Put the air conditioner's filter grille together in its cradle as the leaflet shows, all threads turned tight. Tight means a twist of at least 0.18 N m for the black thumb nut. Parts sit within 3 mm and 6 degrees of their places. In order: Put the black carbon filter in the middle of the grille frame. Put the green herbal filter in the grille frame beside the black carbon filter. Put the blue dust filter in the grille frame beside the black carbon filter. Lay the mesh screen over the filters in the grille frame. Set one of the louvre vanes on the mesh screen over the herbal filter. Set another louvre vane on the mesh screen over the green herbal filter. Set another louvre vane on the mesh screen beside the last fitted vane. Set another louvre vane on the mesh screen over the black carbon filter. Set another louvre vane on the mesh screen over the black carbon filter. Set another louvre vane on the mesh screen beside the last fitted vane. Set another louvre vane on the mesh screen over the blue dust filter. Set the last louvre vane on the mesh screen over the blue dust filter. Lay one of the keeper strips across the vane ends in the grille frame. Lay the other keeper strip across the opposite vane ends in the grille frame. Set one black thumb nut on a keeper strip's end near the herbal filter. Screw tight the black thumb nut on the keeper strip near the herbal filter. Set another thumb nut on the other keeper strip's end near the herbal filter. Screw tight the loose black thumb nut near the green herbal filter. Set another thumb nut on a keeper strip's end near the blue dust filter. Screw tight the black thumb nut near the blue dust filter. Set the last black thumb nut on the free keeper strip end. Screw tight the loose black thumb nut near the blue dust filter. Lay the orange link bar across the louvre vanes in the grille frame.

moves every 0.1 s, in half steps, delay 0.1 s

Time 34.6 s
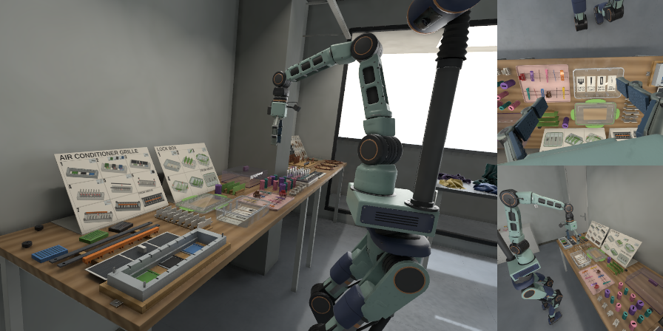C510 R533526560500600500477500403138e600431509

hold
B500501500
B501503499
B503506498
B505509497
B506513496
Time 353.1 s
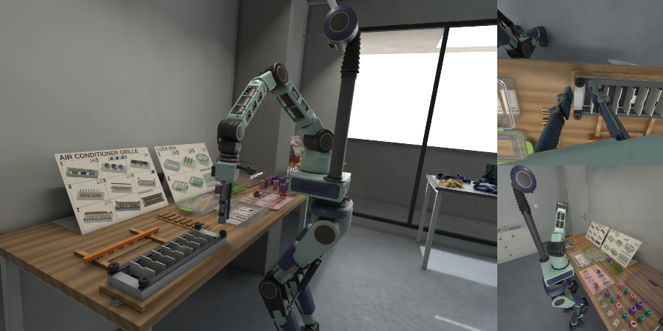C510 R487578468499600500485500401036e522457532

R462464591501500497500
R452486613
R450494620
R451496622
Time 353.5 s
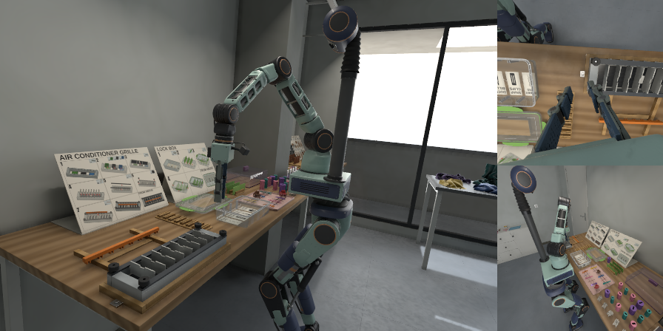C510 R479567487500600500485500401036e525449545

R449496623e498490568
R449496623
R450496625
R455496616
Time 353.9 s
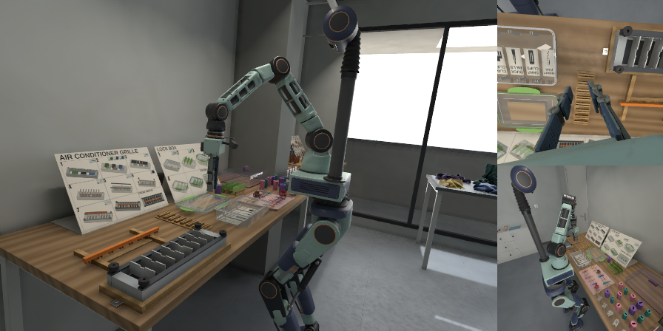C510 R469566513500600499485499401036e525446559

R459496599
R470498573503500501500
R479498550
R488498524
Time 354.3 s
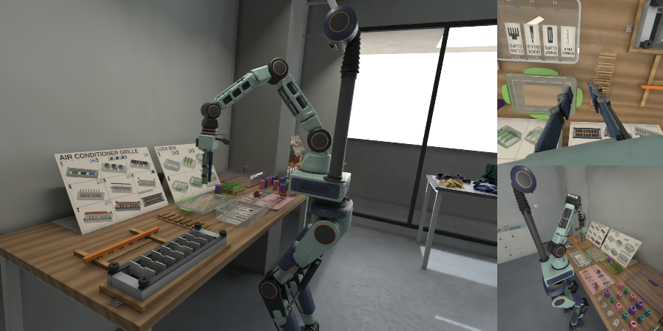C510 R461565535500600499485499401036e526446569

R497500508
hold
hold
hold
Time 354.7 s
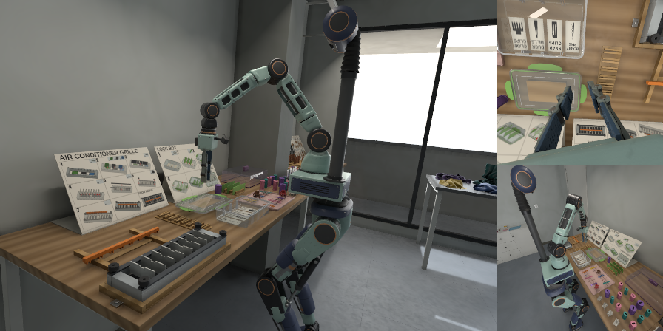C510 R460565538500600500485500401036e526447570

B500502500
B500506499
B500512499
B501519499
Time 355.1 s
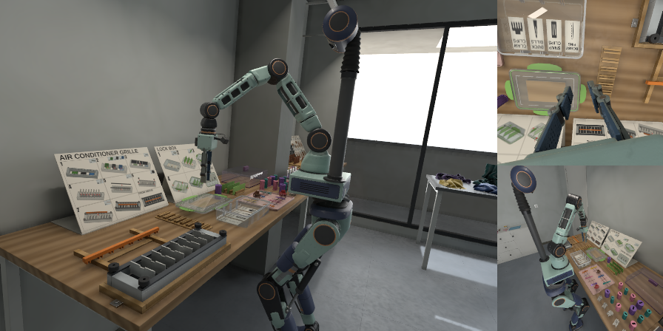C510 R459565537500600500485500401036e525447569

B501525498
B501529497
B501532497
B502534497
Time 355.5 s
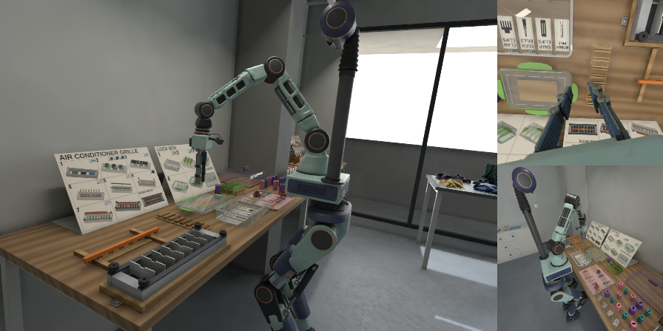C510 R454565529500600500485500401036e521447561

B502534497
B501534497
B501533497
R500500500 B501531497
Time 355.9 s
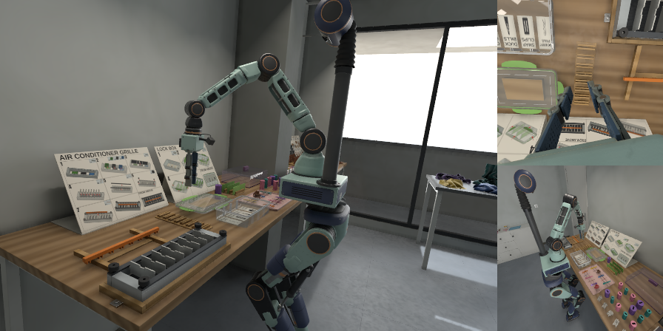C510 R447565517500600500484500401036e514447548

B501527498
B501521498
B501516498
B500510499
